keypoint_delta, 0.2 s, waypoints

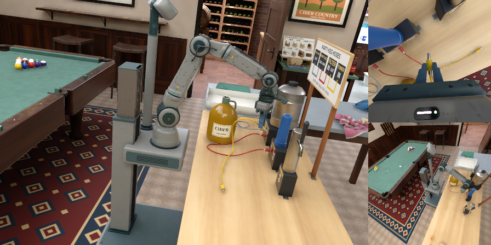R 436 561 1394, 3 100 -2, -54 0 -84, 15. Base. Camera 797, 4 39 92, 99 -11 0

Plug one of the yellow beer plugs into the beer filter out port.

R493557521519498477539498499 B500500500
